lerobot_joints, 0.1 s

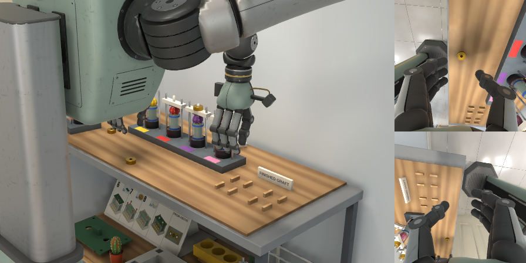R joints 110 31 -112 138 -70 6 2, 338 -129 1059, -4 -2 -100, -98 -21 4, 44, tips 0 -32 145, 23 29 146, 0 30 147, -23 29 146. L joints 101 66 -122 128 -71 -8 -31, 369 318 973, -3 0 -100, 100 0 -3, 55, tips 0 40 145, 23 -33 146, 0 -33 147, -23 -32 147. Torso joints 852. Base. Camera -599 -998 1578, 64 68 -36, 73 -68 1
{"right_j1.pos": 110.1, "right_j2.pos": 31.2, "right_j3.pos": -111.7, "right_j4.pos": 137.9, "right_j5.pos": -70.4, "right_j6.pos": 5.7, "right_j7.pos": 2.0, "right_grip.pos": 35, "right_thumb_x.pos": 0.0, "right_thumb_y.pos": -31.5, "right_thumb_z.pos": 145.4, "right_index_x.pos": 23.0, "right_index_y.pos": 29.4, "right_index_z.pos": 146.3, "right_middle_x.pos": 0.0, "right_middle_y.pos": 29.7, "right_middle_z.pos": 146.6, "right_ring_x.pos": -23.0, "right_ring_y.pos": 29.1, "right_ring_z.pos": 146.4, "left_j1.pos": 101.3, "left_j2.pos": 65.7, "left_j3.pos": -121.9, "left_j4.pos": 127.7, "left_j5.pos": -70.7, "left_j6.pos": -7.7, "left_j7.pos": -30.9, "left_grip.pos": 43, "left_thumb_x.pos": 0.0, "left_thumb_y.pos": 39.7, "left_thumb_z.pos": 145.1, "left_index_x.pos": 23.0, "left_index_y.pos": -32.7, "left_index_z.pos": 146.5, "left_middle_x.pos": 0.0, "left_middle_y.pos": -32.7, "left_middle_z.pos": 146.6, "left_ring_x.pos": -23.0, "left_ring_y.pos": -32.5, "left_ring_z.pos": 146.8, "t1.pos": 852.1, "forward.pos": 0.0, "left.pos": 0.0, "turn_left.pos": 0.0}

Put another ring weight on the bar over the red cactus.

{"right_j1.pos": 109.8, "right_j2.pos": 31.2, "right_j3.pos": -111.9, "right_j4.pos": 137.9, "right_j5.pos": -70.3, "right_j6.pos": 5.3, "right_j7.pos": 2.0, "right_grip.pos": 35, "right_thumb_x.pos": 0.0, "right_thumb_y.pos": -31.7, "right_thumb_z.pos": 145.4, "right_index_x.pos": 23.0, "right_index_y.pos": 28.7, "right_index_z.pos": 146.3, "right_middle_x.pos": 0.0, "right_middle_y.pos": 30.0, "right_middle_z.pos": 146.1, "right_ring_x.pos": -23.0, "right_ring_y.pos": 28.9, "right_ring_z.pos": 146.4, "left_j1.pos": 94.1, "left_j2.pos": 63.4, "left_j3.pos": -124.1, "left_j4.pos": 122.8, "left_j5.pos": -63.5, "left_j6.pos": -12.7, "left_j7.pos": -34.5, "left_grip.pos": 41, "left_thumb_x.pos": 0.0, "left_thumb_y.pos": 36.7, "left_thumb_z.pos": 145.1, "left_index_x.pos": 23.0, "left_index_y.pos": -28.7, "left_index_z.pos": 146.5, "left_middle_x.pos": 0.0, "left_middle_y.pos": -29.7, "left_middle_z.pos": 146.6, "left_ring_x.pos": -23.0, "left_ring_y.pos": -29.5, "left_ring_z.pos": 146.8, "t1.pos": 854.3, "forward.pos": 0.0, "left.pos": 0.0, "turn_left.pos": 0.0}
